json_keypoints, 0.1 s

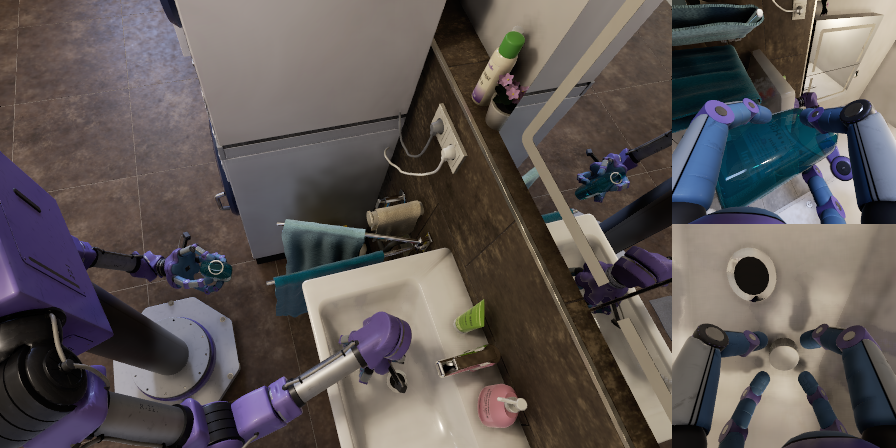R 566 -443 791, 0 1 -100, -65 76 1, 64, tips 0 -42 178, 42 0 179, 0 42 178, -42 0 179. L 320 14 694, 66 -63 41, 17 65 74, 62, tips 0 41 177, 39 4 177, -2 -41 178, -39 -8 177. Camera 333 -483 1958, 28 31 -91, 84 -54 7
{"right": {"points": [566.0, -444.7, 911.0, 593.7, -475.5, 790.8, 539.3, -411.5, 791.2], "thumb": [0.0, -41.7, 178.2], "index": [41.5, -0.3, 178.6], "middle": [0.3, 41.9, 178.4], "ring": [-41.8, 0.0, 178.5]}, "left": {"points": [240.5, 89.8, 644.8, 326.9, 41.3, 724.0, 313.3, -12.5, 663.2], "thumb": [0.0, 40.6, 177.2], "index": [39.0, 4.3, 177.0], "middle": [-2.0, -41.3, 177.7], "ring": [-38.7, -7.7, 177.0]}}

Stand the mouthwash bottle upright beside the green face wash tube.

{"right": {"points": [561.7, -440.8, 945.6, 589.7, -465.2, 824.1, 538.4, -399.0, 827.9], "thumb": [0.0, -41.8, 178.2], "index": [42.3, -0.3, 178.3], "middle": [0.1, 42.1, 178.5], "ring": [-42.4, -0.2, 178.7]}, "left": {"points": [240.7, 89.7, 645.4, 325.8, 36.2, 719.0, 314.7, -7.7, 669.3], "thumb": [-2.0, 12.6, 163.3], "index": [0.7, -20.2, 153.8], "middle": [20.8, -1.4, 153.4], "ring": [-3.2, 21.1, 154.9]}}
